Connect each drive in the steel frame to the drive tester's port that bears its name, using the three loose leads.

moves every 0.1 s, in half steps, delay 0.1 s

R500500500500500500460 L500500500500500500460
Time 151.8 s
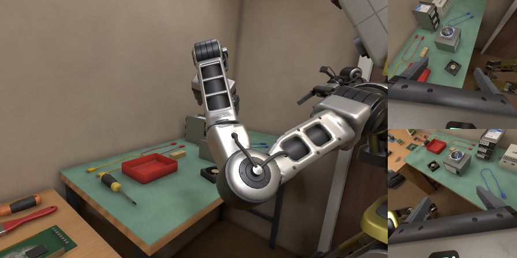C514 R621526481423564496491496600110e714542487 L520526416522566572585523453110e524542330

R494500508500500500460 L509502505500500500460
R481500521500500500460 L522504513500500500460
R465498539499506498474 L540512524498502501470
R452492555500514497500 L557524533497506500500
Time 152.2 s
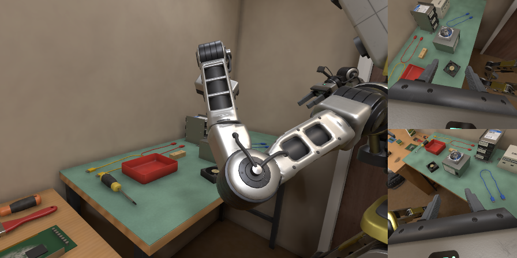C514 R618526484423564496491496600046e713541488 L523527418522566572585523453051e524542330

R446490560501530494500 L563534538492512499500
R446490560499548490500 L562536537487518500500
R449494558497558487500 L559536534486522502500e476466528
R451498557495560488500 L558534532483524501500
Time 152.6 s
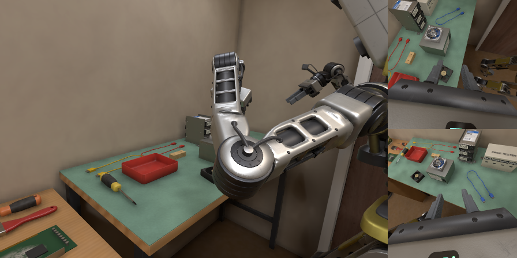C514 R607524497429568515518497598044e700537496 L537534426529571564580519443044e522537331

R452504555494562490500 L557526533483526501500
R454512554494562490500e413470518 L557518533484524503500
R454520551491560489500e428456513 L555510532485524504500
R456526550491560492500e437452509 L554500530484524506500
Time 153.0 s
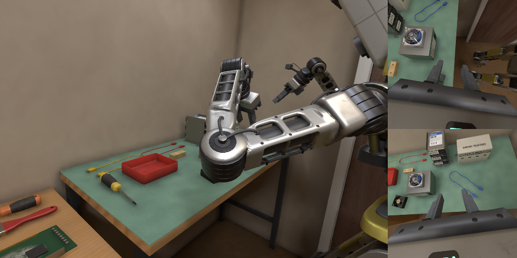C514 R596526509448576540559498581044e681531502 L549539433537579548567512427044e517538347

R457534552491560492500e439452504 L553490532485522507500
R457540552489560493500e435456500 L553482532485522507500
R457542549488560495500e434460495 L551478530485522507500e496462592
R459542547487560497500e427470488 L551474530487522506500e496438573
